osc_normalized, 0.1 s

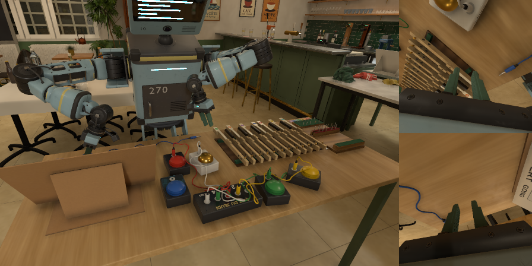R 324 -405 70, 4 -45 -89, 99 -10 10, 26. L 312 149 150, 10 32 -94, -87 -43 -24, 26. Base. Camera 1207 -208 602, -84 29 -47, 32 95 2

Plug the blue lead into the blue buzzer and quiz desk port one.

[-0.077, -0.140, -0.007, -0.134, 0.048, 0.047, 0.53, -0.142, -0.041, -0.061, 0.101, 0.074, -0.071, 0.53, 0.000, 0.000, 0.000]
